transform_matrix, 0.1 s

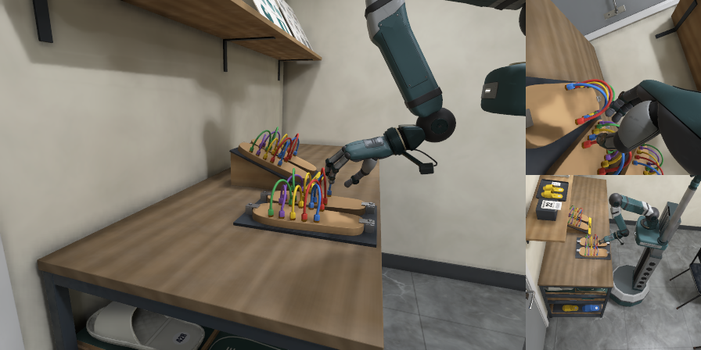R 419 86 110, 53 -18 -83, 73 59 34, 30, tips 15 24 125, 24 69 125, 6 69 125. Base. Camera 219 822 307, 48 -84 -25, -87 -50 1
matrix: -0.434 0.730 0.528 0.419 0.785 0.594 -0.177 0.086 -0.443 0.337 -0.831 0.110; gripper: 0.030; thumb: 0.015 0.024 0.125; index: 0.024 0.069 0.125; middle: 0.006 0.069 0.125
base: 0.000 0.000 0.000

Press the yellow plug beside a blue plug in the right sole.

matrix: -0.392 0.814 0.429 0.435 0.862 0.488 -0.139 0.085 -0.322 0.315 -0.893 0.118; gripper: 0.022; thumb: 0.015 0.028 0.125; index: 0.024 0.064 0.125; middle: 0.006 0.064 0.125
